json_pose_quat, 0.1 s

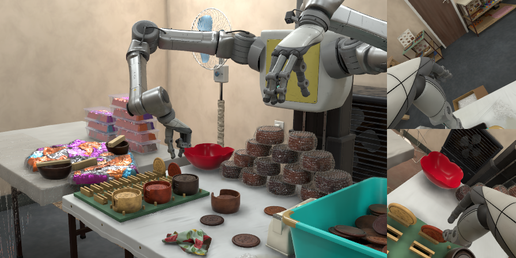R 423 -273 118, 5 0 -100, -100 8 -5, 6, tips 16 35 134, 17 67 135, 7 47 80, -11 43 71. L 698 363 425, 0 0 -100, -100 0 0, 104, tips 9 10 133, 25 -112 135, 6 -113 135, -11 -113 131. Base. Camera 1540 912 560, -70 -69 -21, -70 71 0
{"right": {"position": [0.423, -0.273, 0.118], "rotation": [0.018, -0.679, 0.734, -0.016], "gripper": 0.006, "thumb": [0.016, 0.035, 0.134], "index": [0.017, 0.067, 0.135], "middle": [0.007, 0.047, 0.080], "ring": [-0.011, 0.043, 0.071]}, "left": {"position": [0.698, 0.363, 0.425], "rotation": [0.000, 0.707, -0.707, -0.001], "gripper": 0.104, "thumb": [0.009, 0.010, 0.133], "index": [0.025, -0.112, 0.135], "middle": [0.006, -0.113, 0.135], "ring": [-0.011, -0.113, 0.131]}, "base": [0.000, 0.000, 0.000]}

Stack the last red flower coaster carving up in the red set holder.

{"right": {"position": [0.423, -0.279, 0.112], "rotation": [-0.001, -0.680, 0.734, -0.001], "index": [0.018, 0.067, 0.135]}, "left": {"rotation": [0.001, 0.707, -0.707, -0.001]}}
